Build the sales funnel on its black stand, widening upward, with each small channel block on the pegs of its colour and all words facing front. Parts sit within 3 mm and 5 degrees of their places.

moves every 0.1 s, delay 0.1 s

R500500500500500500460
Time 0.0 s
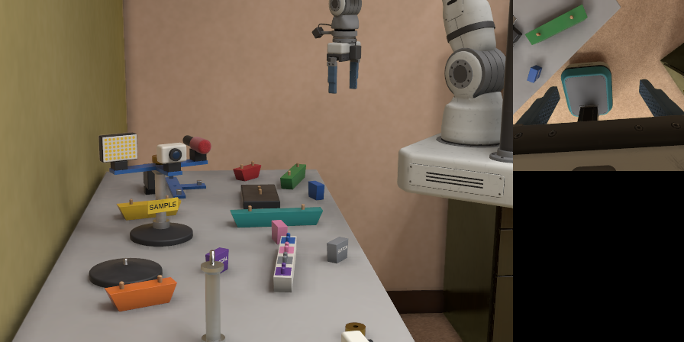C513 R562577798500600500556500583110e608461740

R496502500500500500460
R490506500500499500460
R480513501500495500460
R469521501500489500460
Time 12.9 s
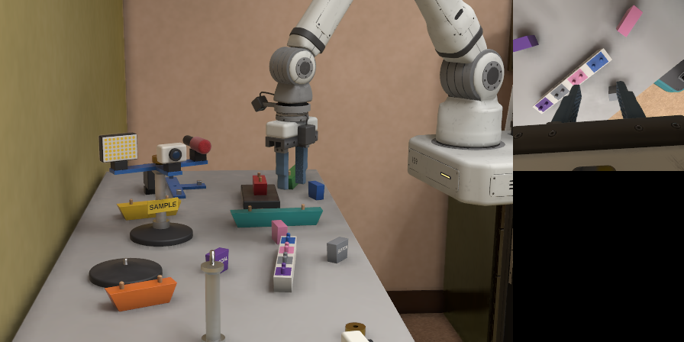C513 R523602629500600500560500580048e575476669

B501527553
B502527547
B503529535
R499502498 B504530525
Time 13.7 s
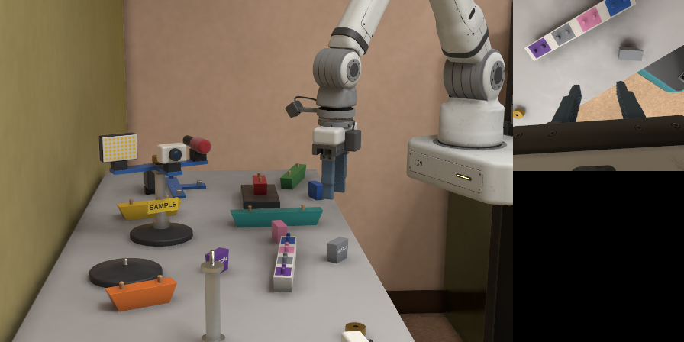C513 R540601608500600500544501590048e583476657

R497500501 B540528482
B543528482
B542527482
B538527481
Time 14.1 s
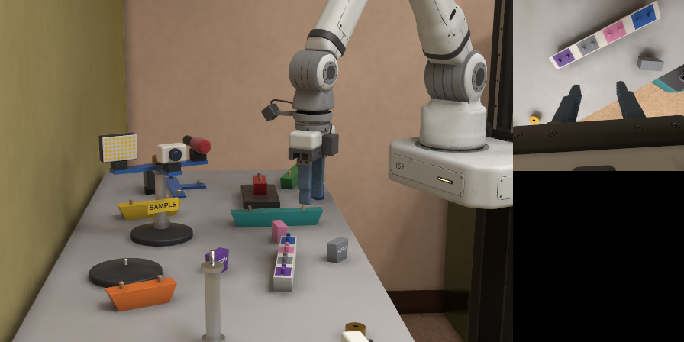C513 R527602601500600500543500590048e570476650

B530527481
B520527481
hold
hold
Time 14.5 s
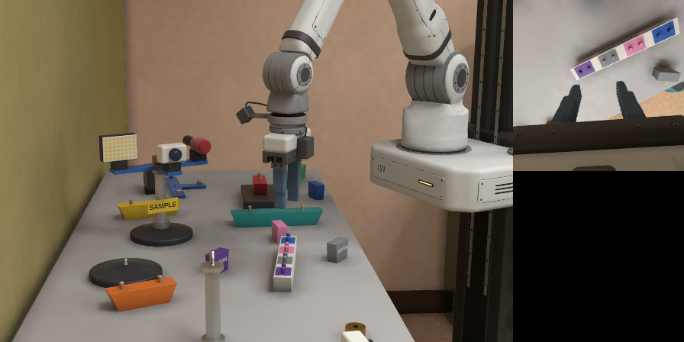C513 R517602596500600500543500590048e560476645

R500500501
hold
hold
hold
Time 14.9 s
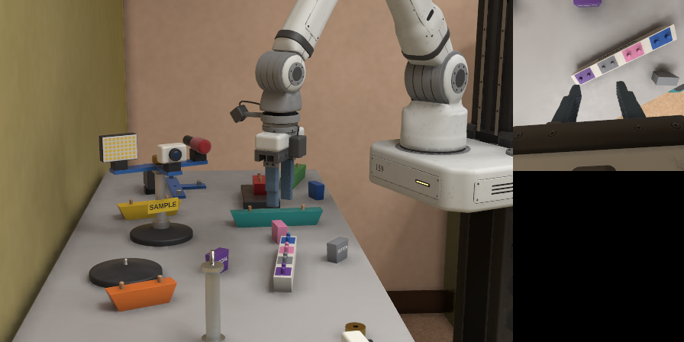C513 R514602598500600500546500589048e558476646

hold
hold
hold
R495502498500500500506 B500500500
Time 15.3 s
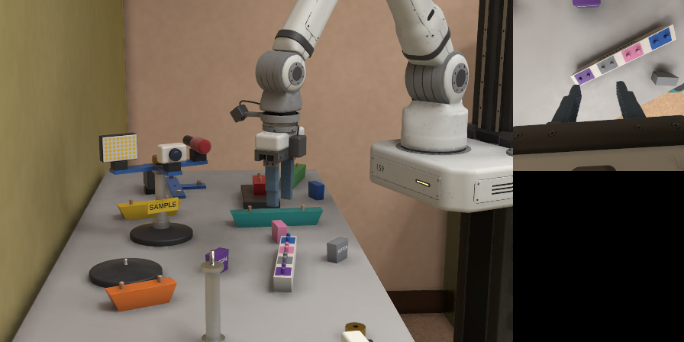C513 R514602598500600500546500589048e558476646

R488504494500499500500
R478508489500495500500
R466512484500490500500
R459516481500483500500
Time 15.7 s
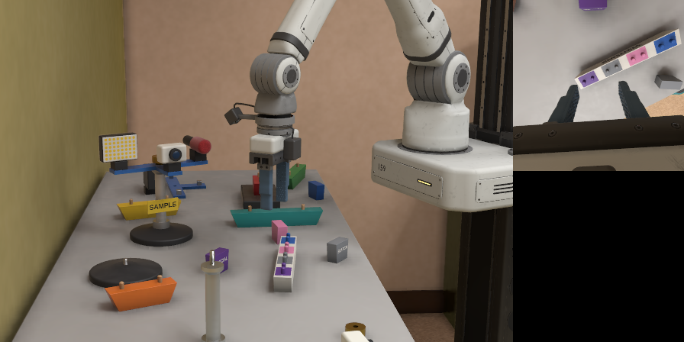C513 R510603596500600500543500590054e556479644

R458515479500478500500
R457515479500475501500
R456516479500473501500
R457516479500473501500
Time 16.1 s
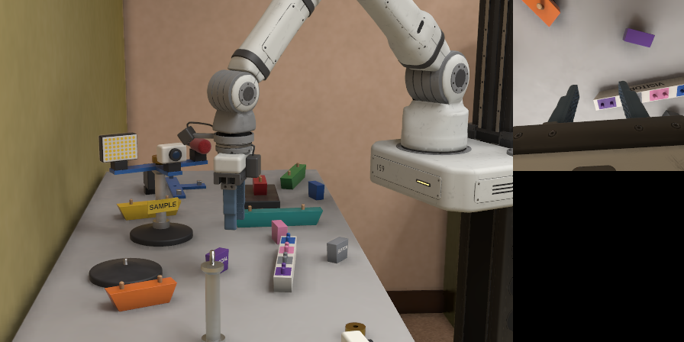C513 R492610587500600500515500599054e544493637

R457515479500473500500
R457515479499474500500
R457516479499475500500
R458515480500480501500
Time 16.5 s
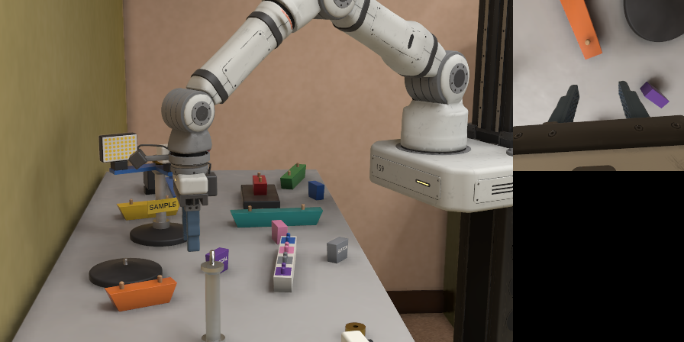C513 R473617578500600500476500597054e533511632

R462513481500487501500
R473509486499493501500
R483506492
R492501496
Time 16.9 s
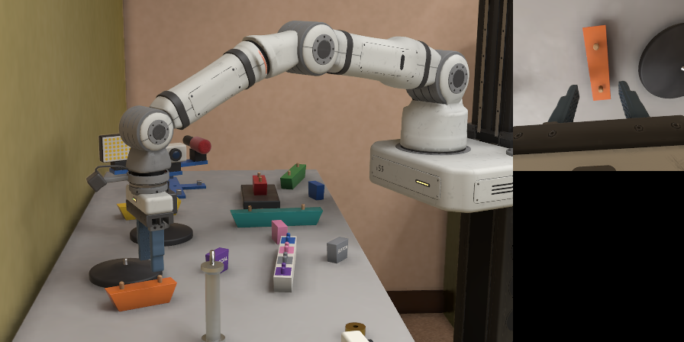C513 R459622571500600500456500590054e526536629

R497500498
hold
hold
R501505501
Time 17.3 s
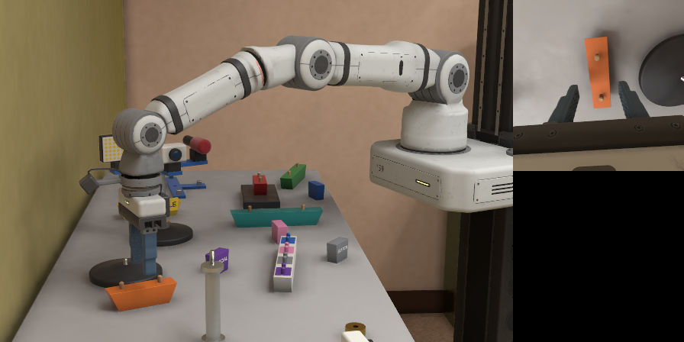C513 R456623570500600500455500589054e525541628

R502511502
R502518502
R501522501
R501522501
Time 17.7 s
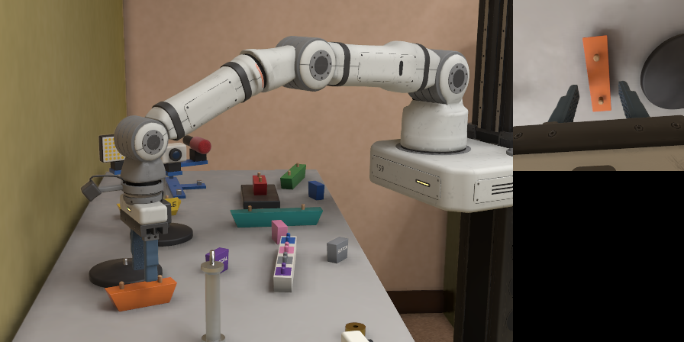C513 R456627570500600500455500589054e525542628

R500519501500499500460
R500513500500499500460
R500509500500500500460
R500504500500500500460
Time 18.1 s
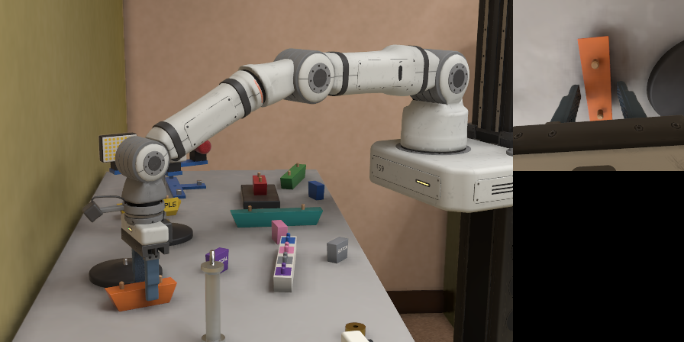C513 R456635571500600500454500589045e524548628

R500500500500500500464
hold
hold
hold
